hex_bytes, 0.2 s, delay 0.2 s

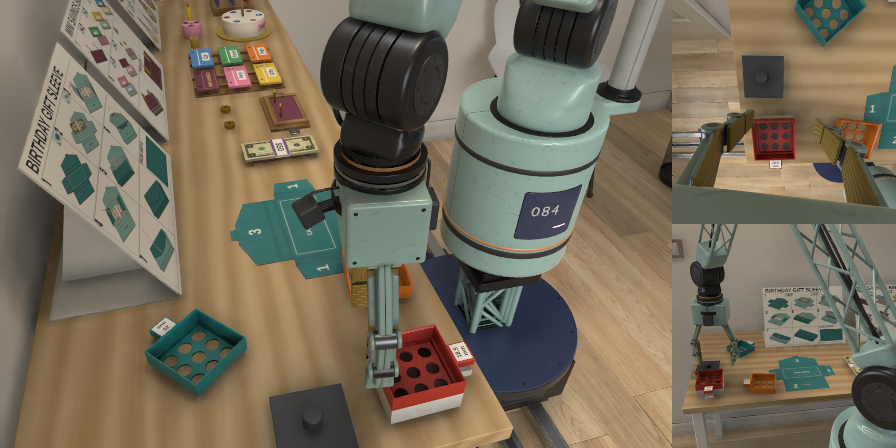R 47 539 460, 1 100 -1, -10 1 99, 116. Camera 1387, 0 62 78, 100 -1 0

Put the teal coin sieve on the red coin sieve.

A7183781C8088089DE570
